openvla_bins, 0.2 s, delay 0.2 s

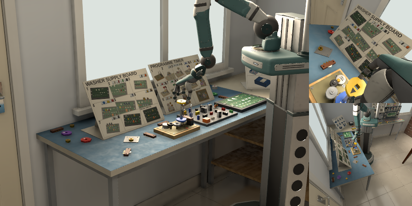R 135 -14 2281, -9 99 10, -90 -12 42, 29, tips 15 16 124, 15 75 125, 6 45 63. Base. Camera 1625, -1 -95 -31

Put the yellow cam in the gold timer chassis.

128 131 129 128 127 128 35 128 128 128 128 128 128 128 128 128 128 128 128
